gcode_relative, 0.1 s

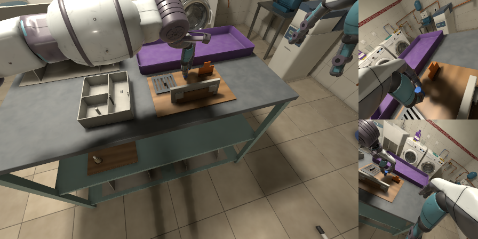R 537 -412 240, 0 0 -100, 100 0 0, 119, tips 21 -14 152, 30 130 154, 6 130 155. L 771 -143 64, 0 0 -100, -90 44 0, 17, tips 21 -40 153, 30 -78 154, 6 -76 154. Base. Camera 248 -14 447, 58 -11 -81, -19 -98 0

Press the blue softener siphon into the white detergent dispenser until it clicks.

T2 G91 G1 X0.1 Y0.1 Z3.0 A0.0 B0.0 C0.0 S1.7
